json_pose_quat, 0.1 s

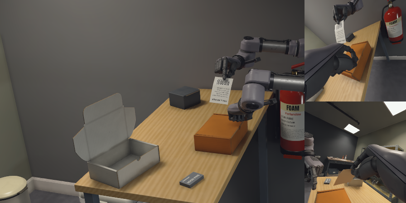R 507 -52 1101, 22 81 -55, 58 34 74, 0, tips 14 40 123, 21 49 125, 5 45 63, -12 43 56, -28 40 51. L 430 150 971, 2 -22 -97, -43 88 -21, 0, tips 32 -78 94, 26 -110 121, 5 -40 64, -11 -38 59, -27 -36 54. Base. Camera 398 1733 1665, 22 -92 -34, -98 -19 -11
{"right": {"position": [0.507, -0.052, 1.101], "rotation": [0.054, -0.322, -0.818, -0.473], "gripper": 0.000, "thumb": [0.014, 0.040, 0.123], "index": [0.021, 0.049, 0.125], "middle": [0.005, 0.045, 0.063], "ring": [-0.012, 0.043, 0.056], "little": [-0.028, 0.040, 0.051]}, "left": {"position": [0.430, 0.150, 0.971], "rotation": [0.013, 0.221, -0.969, 0.112], "gripper": 0.000, "thumb": [0.032, -0.078, 0.094], "index": [0.026, -0.110, 0.121], "middle": [0.005, -0.040, 0.064], "ring": [-0.011, -0.038, 0.059], "little": [-0.027, -0.036, 0.054]}, "base": [0.000, 0.000, 0.000]}

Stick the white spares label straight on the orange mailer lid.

{"right": {"position": [0.514, -0.029, 1.089], "thumb": [0.017, 0.049, 0.120], "index": [0.020, 0.039, 0.121], "ring": [-0.012, 0.042, 0.056], "little": [-0.027, 0.040, 0.051]}, "left": {"position": [0.459, 0.154, 0.970], "rotation": [0.010, 0.181, -0.978, 0.101], "thumb": [0.033, -0.078, 0.095], "index": [0.027, -0.110, 0.121], "ring": [-0.011, -0.038, 0.058]}}
